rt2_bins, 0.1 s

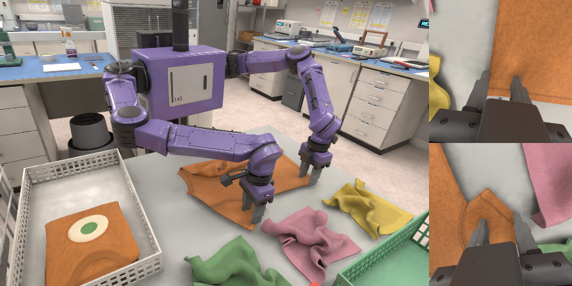R 592 -84 798, 0 0 -100, 98 -21 0, 42. L 584 193 798, 0 0 -100, -98 21 0, 37. Base. Camera 918 -486 1319, -68 53 -51, 59 81 5

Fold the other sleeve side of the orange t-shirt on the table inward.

0 128 128 126 128 128 128 140 128 128 127 128 128 128 154 128 128 128
